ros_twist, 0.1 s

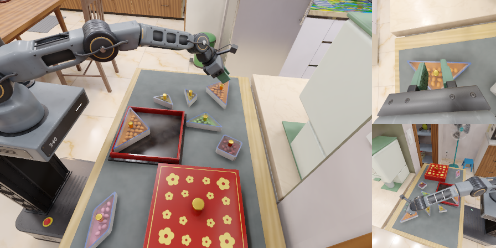R 735 353 107, 69 7 -72, 10 -99 1, 30. Camera 647 -380 599, -6 66 -75, 99 14 5

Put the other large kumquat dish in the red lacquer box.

twist: {linear: {x: -0.005, y: 0.007, z: -0.063}, angular: {x: 0.00, y: 0.00, z: 0.00}}
gripper: {position: 0.030}
